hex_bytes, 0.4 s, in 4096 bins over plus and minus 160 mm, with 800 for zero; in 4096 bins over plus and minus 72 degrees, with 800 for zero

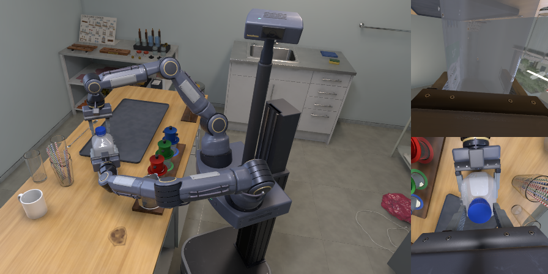R -414 737 1071, 0 100 0, -92 0 -39, 54. L -416 843 1074, -37 0 93, -93 0 -37, 89. Base. Camera 992, 3 57 82, 100 -6 0

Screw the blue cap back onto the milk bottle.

8097FA7FC8018037F8AD280080080080080080037D800800800
